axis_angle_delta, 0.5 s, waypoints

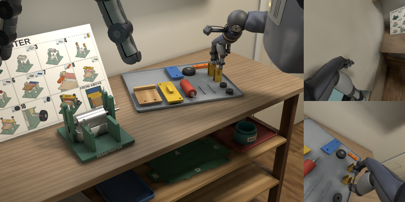R 197 -539 79, 0 0 -100, 36 -93 0, 30, tips 15 24 124, 24 69 126, 6 69 125, -10 40 66, -21 39 60. L 397 464 514, 0 0 -100, -100 0 0, 96, tips 15 12 123, 21 -106 124, 4 -106 125, -13 -107 122, -28 -104 102. Base. Camera 282 738 619, 12 -87 -48, -99 -12 -4

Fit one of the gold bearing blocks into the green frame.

right position: 0.0 0.1 -2.7; rotation: -0.81 0.58 0.06 0.1; gripper: 3.0; thumb: 0.0 0.0 0.0; index: 0.0 0.0 0.0; middle: 0.0 0.0 0.0; ring: 0.0 0.1 0.0; little: -0.1 0.0 0.0
left position: 0.0 0.0 0.0
base: 0.0 0.0 0.0
